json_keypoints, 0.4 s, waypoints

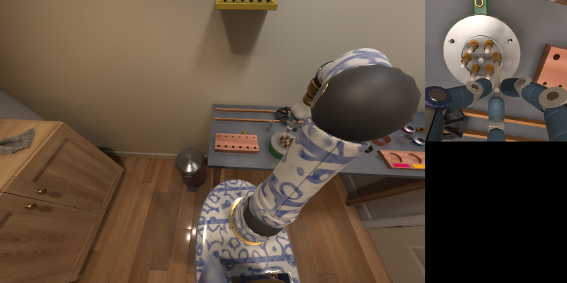R 394 -226 182, 0 0 -100, 41 91 0, 12, tips 0 -14 146, 12 7 146, -12 7 146. Base. Camera 11 147 672, 56 -3 -83, -5 -100 0
{"arm": {"points": [394.3, -225.9, 301.6, 387.3, -240.5, 181.7, 400.4, -211.7, 181.6], "thumb": [0.0, -13.6, 146.5], "index": [11.8, 7.1, 146.3], "middle": [-12.1, 7.3, 146.3]}, "base": [0.0, 0.0, 0.000]}

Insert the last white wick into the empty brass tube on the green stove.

{"arm": {"points": [393.3, -225.8, 305.6, 387.2, -240.8, 185.6, 400.5, -211.4, 185.6], "thumb": [0.0, -12.6, 146.0], "index": [11.5, 6.9, 145.9], "middle": [-10.5, 6.4, 146.4]}, "base": [-0.1, 0.2, 0.000]}
